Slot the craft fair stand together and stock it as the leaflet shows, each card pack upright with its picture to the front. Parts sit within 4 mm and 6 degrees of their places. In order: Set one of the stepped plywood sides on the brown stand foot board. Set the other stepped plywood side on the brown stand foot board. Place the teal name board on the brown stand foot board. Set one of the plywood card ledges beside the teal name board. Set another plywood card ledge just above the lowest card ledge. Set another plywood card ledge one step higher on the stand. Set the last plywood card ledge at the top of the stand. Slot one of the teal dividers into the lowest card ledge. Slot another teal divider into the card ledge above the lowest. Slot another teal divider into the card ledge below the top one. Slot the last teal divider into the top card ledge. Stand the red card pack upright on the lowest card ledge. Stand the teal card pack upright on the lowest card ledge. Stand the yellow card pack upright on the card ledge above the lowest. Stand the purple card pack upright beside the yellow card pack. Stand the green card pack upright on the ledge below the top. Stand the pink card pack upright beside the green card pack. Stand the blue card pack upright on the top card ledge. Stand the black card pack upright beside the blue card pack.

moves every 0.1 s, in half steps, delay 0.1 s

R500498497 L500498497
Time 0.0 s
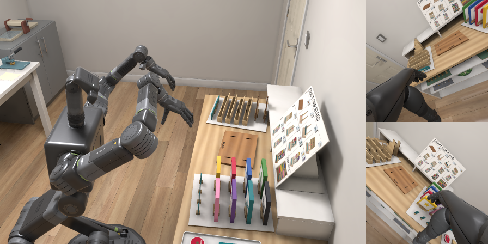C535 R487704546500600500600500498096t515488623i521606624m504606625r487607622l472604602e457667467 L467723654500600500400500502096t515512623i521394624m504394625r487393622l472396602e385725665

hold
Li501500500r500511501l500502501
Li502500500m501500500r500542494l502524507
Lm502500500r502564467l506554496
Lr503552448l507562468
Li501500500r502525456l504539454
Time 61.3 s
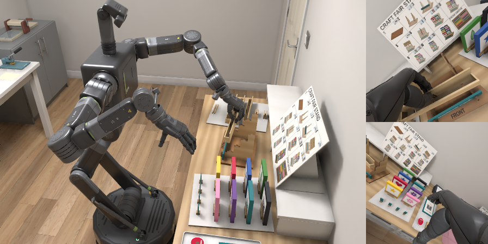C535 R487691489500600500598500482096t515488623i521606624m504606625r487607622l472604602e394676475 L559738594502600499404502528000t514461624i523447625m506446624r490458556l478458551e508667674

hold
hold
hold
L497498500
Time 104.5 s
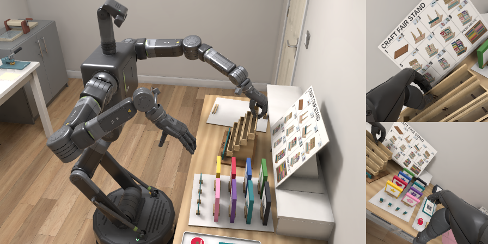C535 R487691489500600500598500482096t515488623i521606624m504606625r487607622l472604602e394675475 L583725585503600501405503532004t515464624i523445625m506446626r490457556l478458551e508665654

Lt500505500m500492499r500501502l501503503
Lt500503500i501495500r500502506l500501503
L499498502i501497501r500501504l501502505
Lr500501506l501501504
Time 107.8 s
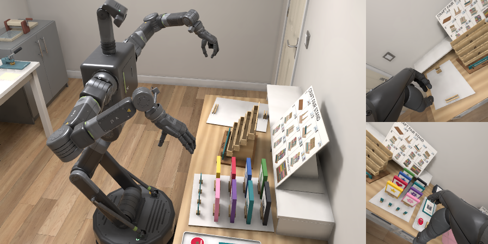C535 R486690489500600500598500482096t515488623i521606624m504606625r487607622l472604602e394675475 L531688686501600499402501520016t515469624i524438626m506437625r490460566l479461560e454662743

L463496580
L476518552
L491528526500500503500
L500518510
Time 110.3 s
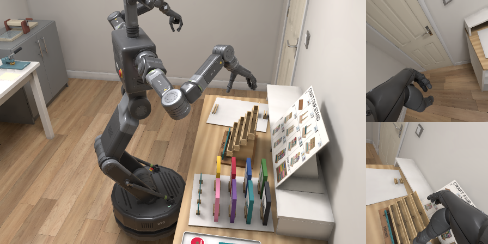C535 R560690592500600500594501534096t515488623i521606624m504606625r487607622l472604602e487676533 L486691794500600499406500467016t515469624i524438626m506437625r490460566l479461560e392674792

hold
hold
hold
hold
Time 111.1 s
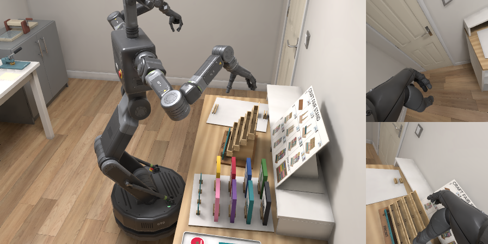C535 R559690591500600500594500534096t515488623i521606624m504606625r487607622l472604602e486675533 L486691793501600500406500467016t515469624i524438626m506437625r490460566l479461560e392674791

Ri498500500m500480498r500487501l500497502
Ri496500500m500453483r500460494l502476507
Ri495500500m502444459r502439468l506444494
Rm502460454r503448451l507439465
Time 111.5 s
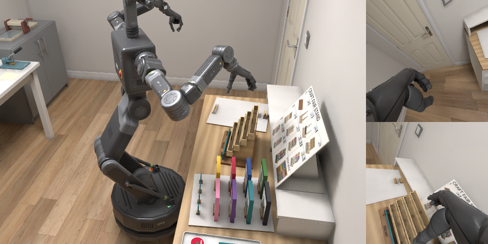C535 R559690591500600500594500534091t515488623i519606624m504584622r487591622l472598606e486675533 L486691793501600500406500467016t515469624i524438626m506437625r490460566l479461560e392674791

Ri498500500m502484467r502475452l504461454
Rr501495473l502490464
Rm500499495l500500488
Rt500501500i500499500l501501494
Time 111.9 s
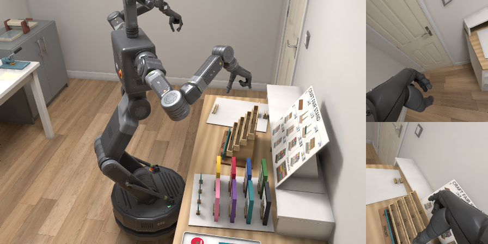C535 R559690591500600500594500534071t515488623i516605624m506544576r490540569l478538565e486675533 L486691793501600500406500467016t515469624i524438626m506437625r490460566l479461560e392674791

R493492490498502499500t500506501i500493501m500500499
R479482475497506500500t500512501i500489501
R463490453496510499500t500515501i500486501
R449510435494514498500t500513500i500486500
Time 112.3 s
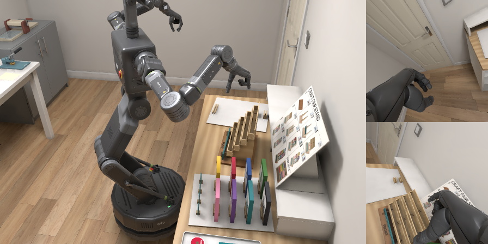C535 R558689589500600499595500532062t515494624i516598625m506544574r490540566l479539559e486678532 L487691793500600500406500467016t515469624i524438626m506437625r490460566l479461560e392674791

R438532422491518498500t499512500i499487500
R433542416491520498500t499514500i499487500
R430550410490522500500t500514500i500487500e432598517
R428552409490522500500t500511500i500488500e403568510
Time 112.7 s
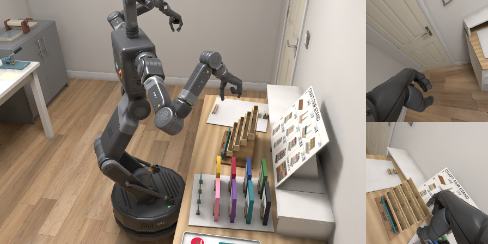C535 R546693574502600495598499521037t515510624i515581625m506544574r490540566l479539559e478698534 L486691793501600500406500467016t515469624i524438626m506437625r490460566l479461560e392674791

R425554407489522502500t500509500i500488500e378542504
R425552407489522502500t500508500i500489500e368526507
R426552408489522502500t500509500i500495500e374528519
R432550410489520502500i500497500e390536531
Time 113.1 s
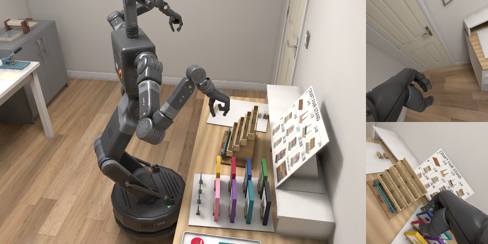C535 R532704555501599489600500507017t514523624i515567625m506544574r490540566l479539559e456709536 L486691793501600500406500467016t515469624i524438626m506437625r490460566l479461560e392674791

R438552419489518502500t501511497i502487496m500500499r500500498l500500499
R445556427492518501500t500501500i500498500m500500501r500500499l500500501
R454566438492514501500t501506498i501494498m500500499l501500500
R463580450494512501500t500495501i499506502m500500501r500500501l500500501
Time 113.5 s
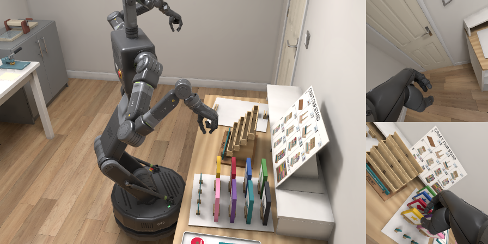C535 R518714538499598482600500493002t515533623i516557623m506544574r490540565l479539559e437717543 L486691793501600500406500467016t515469624i524438626m506437625r490460566l479461560e392674791

R475596467496508502500t501500500i499500500
R488610483t501510497i501491497m500500498r500500499l500500498
R498618496t500499501i500502501m500499500r500500501l501500500
R503622500498500499500t500505499i501496499m500500499r500500499l500500499
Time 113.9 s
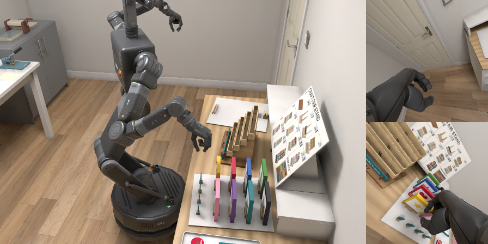C535 R513733530497598480599500487002t516533623i516558624m506544574r490540566l478539559e426724554 L486691793501600500406501467016t515469624i524438626m506437625r490460566l479461560e392674791

R502608501t499494502i499508502m500500501r500500501l500500501
R502584501
R502548501
R503520500
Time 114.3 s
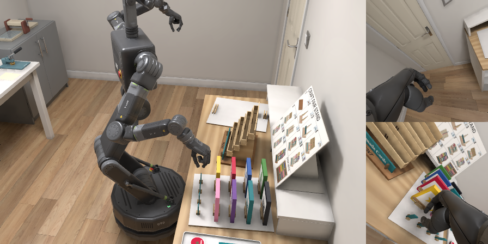C535 R512754530497598479599500487003t515533624i516560625m506544574r490540566l478539559e421731565 L486691793501600500406500467016t515469624i524438626m506437625r490460566l479461560e392674791

R503504500
hold
hold
hold
R504510498
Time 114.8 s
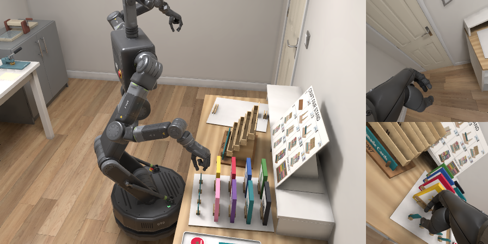C535 R513757531498598479599500487006t515532624i516562625m506544574r490540566l479539560e421732566 L486691793501600500406500467016t515469624i524438626m506437625r490460566l479461560e392674791

R505522496
R505530496
R502530497500498500500
R501530498
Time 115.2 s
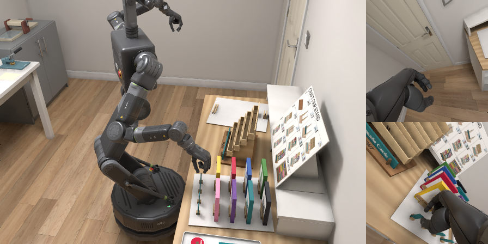C535 R513761530498598479599500488006t515532624i516562625m506544574r490540566l479539560e421733567 L486691793501600500406500467016t515469624i524438626m506437625r490460566l479461560e392674791

R501526498
R503516500
R503506500
hold
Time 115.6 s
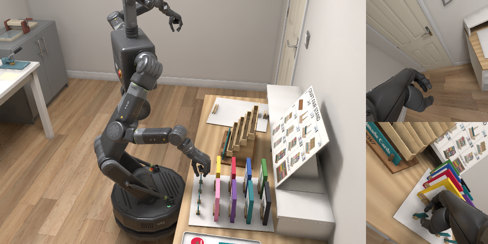C535 R513766530498598479599500488006t515532624i516562625m506544574r490540566l479539560e421734569 L486691793501600500406500467016t515469624i524438626m506437625r490460566l479461560e392674791

Rt500502500i500499500
Rt500505500i500497500
hold
Rt500504500i500497500
Rt500504500i500497500
Ri500497500
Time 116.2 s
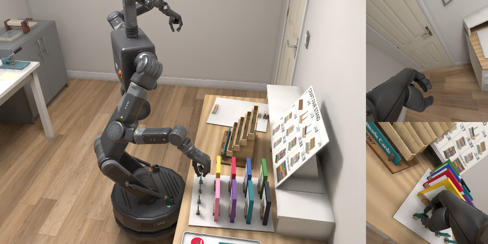C535 R513766530498598479599500488000t515536624i516559625m506544574r490540566l479539560e421734569 L486691793501600500406500467016t515469624i524438626m506437625r490460566l479461560e392674791

Rt500504500i500496500
Rt500504500i501496500
Rt500502500i500497500
Rt500503499i500497499r500500499
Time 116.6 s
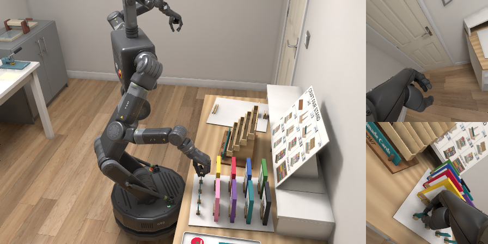C535 R513766530498598479599500488000t515539625i516556626m506544574r490540566l479539560e421734569 L486691793501600500406500467016t515469624i524438626m506437625r490460566l479461560e392674791

Rt501507497i501493497m500500497r500500497l500500498
Rt501511496i502490496l501500497
Rm500500497r500500497
Rt501511496i502490496m500500497r500500497l501501497
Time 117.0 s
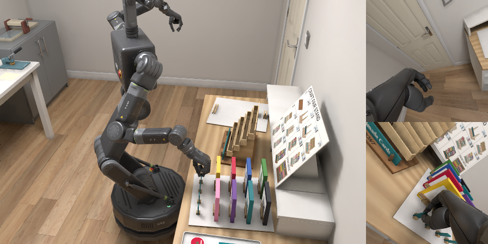C535 R513766530498598479599500488000t515540624i516555625m506544572r490540564l478539558e421734569 L486691793501600500406500467016t515469624i524438626m506437625r490460566l479461560e392674791

Rm500500497r500500497
Rm500500497r500500497l500500498
Rm500500497r500500497l500500498
hold
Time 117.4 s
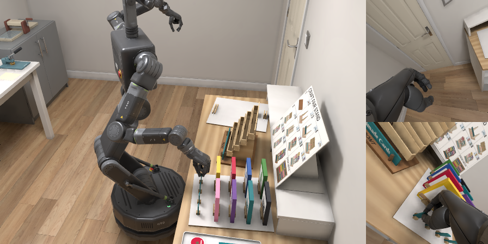C535 R513766530498598479599500488000t515541624i517555625m506544568r490540560l479540554e421734569 L486691793501600500406500467016t515469624i524438626m506437625r490460566l479461560e392674791

R503490500m500500497r500501497l500501498
R503474500
R506458505500496500500m500500497l500501498
R512446517500490500500
R525446533500480500500m500501498r499501499l500501499
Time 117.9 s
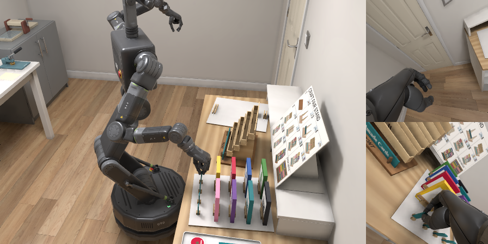C535 R513761530498598479599499489000t515541624i517555625m506544565r490541557l478541552e421733567 L486691793501600500406500467016t515469624i524438626m506437625r490460566l479461560e392674791

R539450554500466500500
R552460571500456500500
R558466580501450498500r500502499
R561470585502448497500
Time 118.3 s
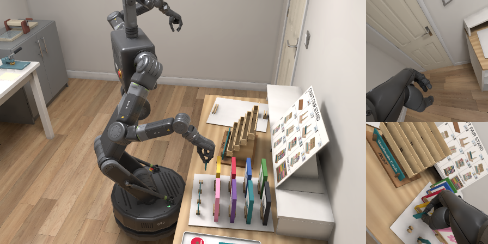C535 R520751540503598479600499510000t515541624i517555625m506545563r490542556l478542551e424729560 L486691793501600500406500467016t515469624i524438626m506437625r490460566l479461560e392674791

R565470590502444497500e558490459
R568470596502440497500
R570470597504440498500
R570468597504440498500
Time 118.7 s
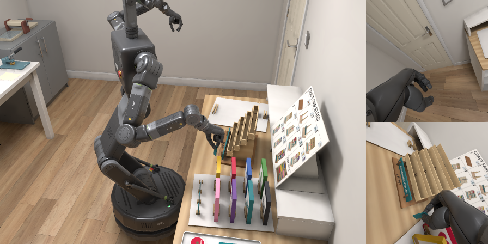C535 R532746558512598483589497546000t515541624i517555625m506545563r490543556l478542551e435727552 L486691793501600500406500467016t515469624i524438626m506437625r490460566l479461560e392674791

R571468595504440498500
R569470591504442498500
R564474585504446498500
R558484580504450498500
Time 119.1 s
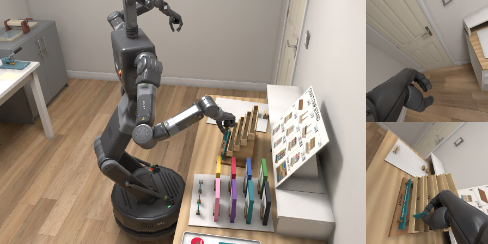C535 R546740577518598491563496577000t515541624i517555625m506545563r490543556l478542551e455720543 L486691793501600500406500467016t515469624i524438626m506437625r490460566l479461560e392674791

R554496575504454498500
R543514557503466500500
R526532529501482498500
R508538509
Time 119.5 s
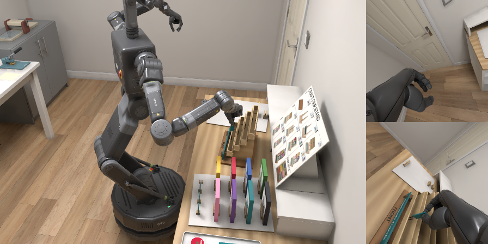C535 R556738592520598498536494593000t515541624i517555625m506545563r490543556l478542551e473713540 L486691793501600500406500467016t515469624i524438626m506437625r490460566l479461560e392674791

hold
Rt502510497
hold
hold
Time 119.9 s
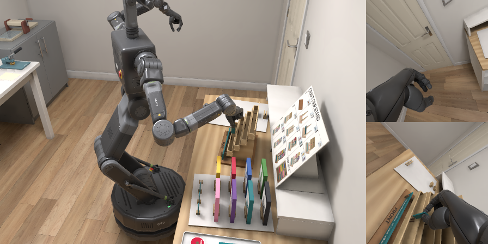C535 R557743593521598499534494594000t515541624i517555625m506545563r490543556l478542551e473715541 L486691793501600500406500467016t515469624i524438626m506437625r490460566l479461560e392674791

R505510496503500500500
R506518495
R506518495
R504506498501500498500
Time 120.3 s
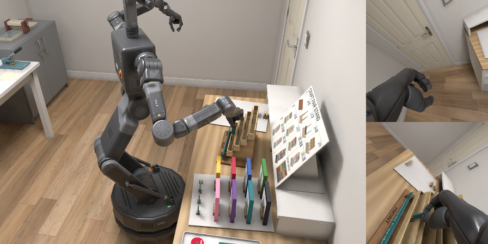C535 R557745593521598500534492594000t516541624i517555625m506545563r490543556l478542551e472716541 L486691793501600500406500467016t515469624i524438626m506437625r490460566l479461560e392674791

hold
hold
hold
hold
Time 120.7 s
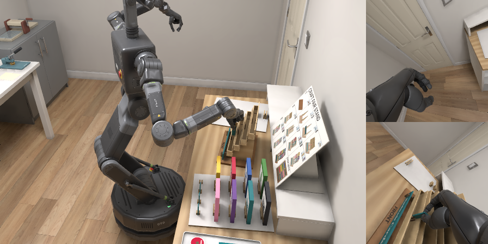C535 R558746593522598501534492594000t516541624i517555625m506545563r490543556l478542551e472716542 L486691793501600500406500467016t515469624i524438626m506437625r490460566l479461560e392674791

R501500498
hold
R501502498
R502506501
R502510501
R502510501
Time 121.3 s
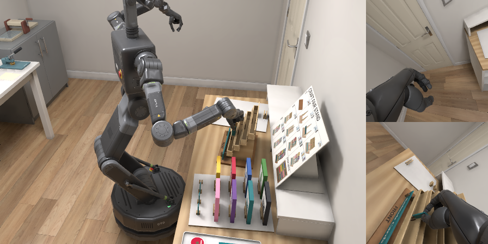C535 R557746592522598501534492594000t516541624i517555625m506545563r490543556l478542551e472717542 L486691793501600500406500467016t515469624i524438626m506437625r490460566l479461560e392674791

R501510498
hold
hold
R502500501
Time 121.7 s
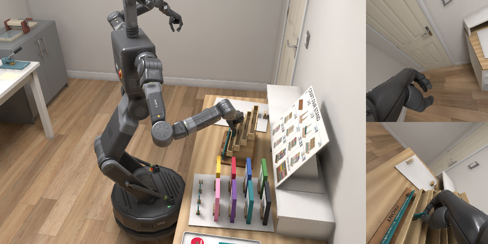C535 R557748592522598501534492594000t516541624i517555625m506545563r490543556l478542551e471717542 L486691793501600500406500467016t515469624i524438626m506437625r490460566l479461560e392674791

hold
hold
R502488501
R502480501
